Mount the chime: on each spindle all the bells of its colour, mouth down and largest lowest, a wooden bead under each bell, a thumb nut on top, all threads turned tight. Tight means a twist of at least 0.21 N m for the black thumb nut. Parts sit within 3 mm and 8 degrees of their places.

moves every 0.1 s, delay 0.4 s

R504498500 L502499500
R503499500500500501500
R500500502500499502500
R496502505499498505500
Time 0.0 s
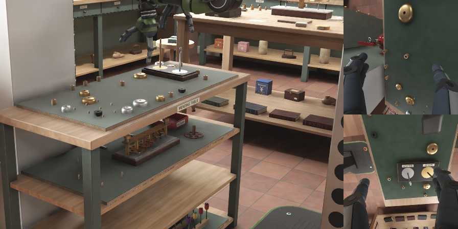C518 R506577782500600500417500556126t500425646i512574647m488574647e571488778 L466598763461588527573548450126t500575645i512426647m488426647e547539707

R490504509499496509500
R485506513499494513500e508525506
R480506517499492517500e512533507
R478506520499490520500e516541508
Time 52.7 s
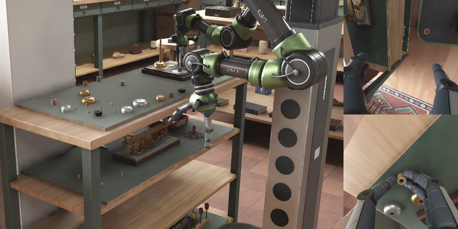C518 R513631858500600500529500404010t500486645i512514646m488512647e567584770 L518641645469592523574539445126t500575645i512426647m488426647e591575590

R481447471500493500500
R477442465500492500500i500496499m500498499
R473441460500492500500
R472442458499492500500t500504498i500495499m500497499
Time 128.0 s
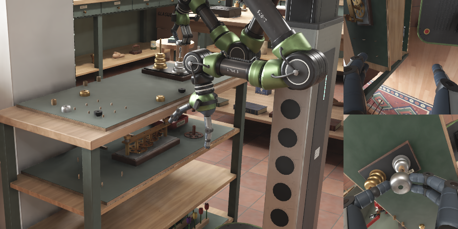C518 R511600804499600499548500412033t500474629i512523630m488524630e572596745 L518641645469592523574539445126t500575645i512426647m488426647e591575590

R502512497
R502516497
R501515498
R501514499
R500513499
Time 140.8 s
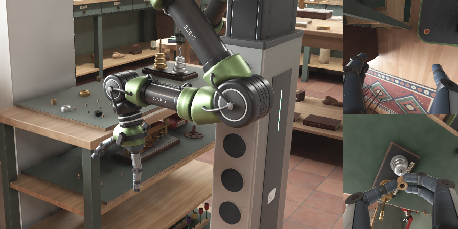C518 R512600804499600493493493401009t500487629i512513631m488513631e530572712 L467641566469592523574539445126t500575645i512426647m488426647e540575512

R500522498
R500522499
R500518499t500502499i500498499
R500511499t500501500i500499500m500499500
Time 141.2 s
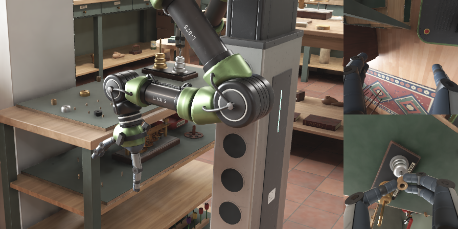C518 R512604804499600493493493400009t500487629i512513631m488513631e530573711 L467641566469592523574539445126t500575645i512426647m488426647e540575512

R500506498t500499500i500501500m500501500
Rt500498500i500502500m500502500
Rt500496500i500504500m500504500
R501499499t500495500i500505500m500505500
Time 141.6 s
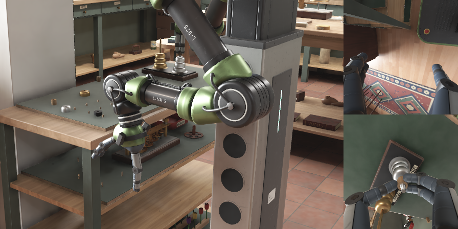C518 R512610804499600493493493400009t500487629i512513631m488513631e531575709 L467641566469592523574539445126t500575645i512426647m488426647e540575512

Rm500503500
hold
hold
hold
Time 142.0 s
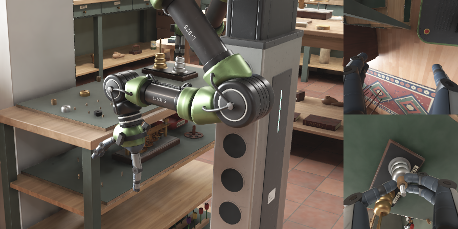C518 R511611804499600493493493400017t500483630i512516631m488517631e531575709 L467641566469592523574539445126t500575645i512426647m488426647e540575512

hold
R500498498
hold
R500498497
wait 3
R497491495t500496500i500504500m500504500
R492483490t500491500i500509500m500509500
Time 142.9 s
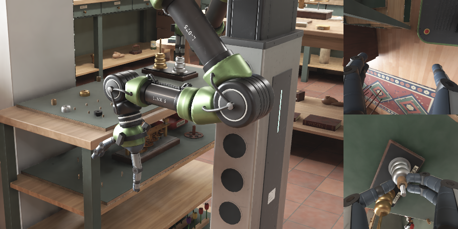C518 R512611804499600493493493400021t500481630i512518631m488518631e531575709 L467641566469592523574539445126t500575645i512426647m488426647e540575512

R481478477501500500500i500508500
R471478463502500500500
R459483448503499500500
R453488439503500499500
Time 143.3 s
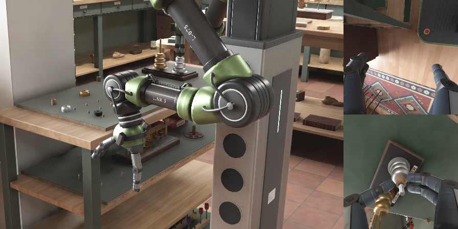C518 R511609803499600493493493400028t500477630i512522631m488522631e531575708 L467641566469592523574539445126t500575645i512426647m488426647e540575512

R449494434503500499500
R448498433503500499500
R447501433503500499500
R447503433
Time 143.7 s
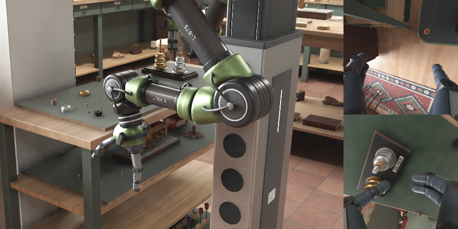C518 R500603789499600496493496400038t500472630i512527631m488527631e526582699 L467641566469592523574539445126t500575645i512426647m488426647e540575512

R447506433501500500500
R447507433
R447509433
R448510433
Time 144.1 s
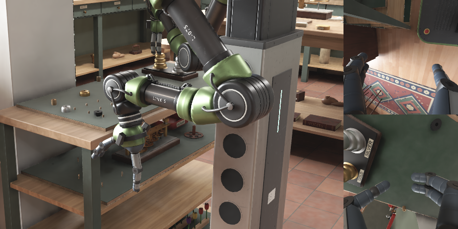C518 R483603767500600500493500400038t500472630i512527631m488527631e521590685 L467641566469592523574539445126t500575645i512426647m488426647e540575512

R448511434
R448512434
R448513434
R448514434
